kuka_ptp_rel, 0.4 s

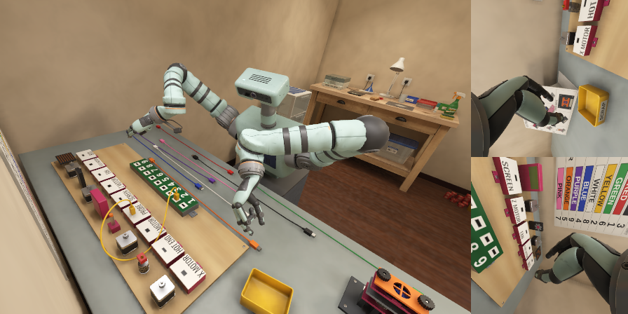R joints 155 73 -118 114 -146 111 -168, 582 -290 180, -1 -71 -70, 100 -1 0, 18, tips 13 18 105, 13 61 106, 6 37 62. L joints 161 69 -125 113 -139 104 -163, 584 288 175, 0 70 -72, -100 1 1, 17, tips 13 -19 105, 13 -60 106, 6 -37 62. Torso joints 87. Base. Camera 906 451 565, -68 -53 -51, -66 74 12

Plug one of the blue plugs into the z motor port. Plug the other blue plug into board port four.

R: PTP_REL {A1 -0.15, A2 -0.57, A3 0.09, A4 -0.42, A5 0.13, A6 0.04, A7 0.00}
R: GRIP(17.9)
L: PTP_REL {A1 -0.18, A2 0.22, A3 -0.12, A4 -0.07, A5 -0.23, A6 -0.29, A7 0.03}
L: GRIP(17.5)
SET_base({forward -42.6, left -66.0, turn_left -0.15})
